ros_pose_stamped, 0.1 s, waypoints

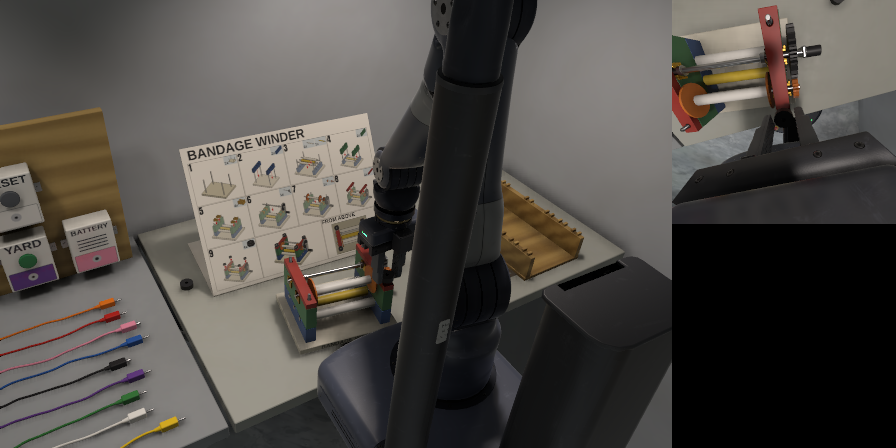R 279 -32 134, 0 0 -100, 4 -100 0, 31. Base. Camera -409 462 851, 71 -39 -59, -46 -89 4
pose: {position: {x: 0.2792, y: -0.0317, z: 0.1345}, orientation: {x: -1.000, y: -0.021, z: 0.001, w: 0.000}}
gripper: {position: 0.0315}
base: {forward: 0.0000, left: 0.0000, turn_left: 0.000}

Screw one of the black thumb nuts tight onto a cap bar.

pose: {position: {x: 0.2786, y: -0.0316, z: 0.1348}, orientation: {x: -0.986, y: -0.166, z: 0.001, w: -0.001}}
gripper: {position: 0.0307}
base: {forward: -0.0001, left: -0.0001, turn_left: 0.000}
